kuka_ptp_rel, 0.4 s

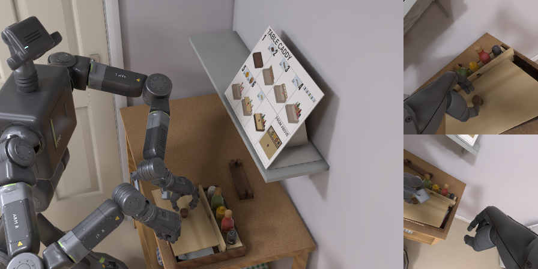R joints 40 59 -34 120 59 -78 34, 438 -256 249, -6 8 -100, 98 21 -5, 3, tips 15 34 124, 16 60 125, 7 44 74, -10 40 66, -21 39 60. L joints 78 8 -109 92 -137 88 -60, 458 -3 100, 0 0 -100, -91 -42 0, 36, tips 15 -22 124, 23 -73 125, 6 -73 125, -10 -40 65, -21 -39 59. Torso joints 396. Base. Camera 623 -1235 1468, -7 76 -64, 99 11 2

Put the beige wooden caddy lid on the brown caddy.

R: GRIP(3.1)
L: PTP_REL {A1 -0.70, A2 0.05, A3 -0.57, A4 -0.62, A5 -0.70, A6 -0.76, A7 0.17}
L: GRIP(39.3)
L: SET_thumb({thumb_x 0.0, thumb_y 8.2, thumb_z 0.9})
L: SET_index({index_x 0.0, index_y -3.3, index_z 1.0})
L: SET_middle({middle_x 0.0, middle_y -2.6, middle_z 1.0})
L: SET_ring({ring_x 0.0, ring_y 0.0, ring_z 3.0})
L: SET_little({little_x 0.0, little_y 0.0, little_z 2.0})
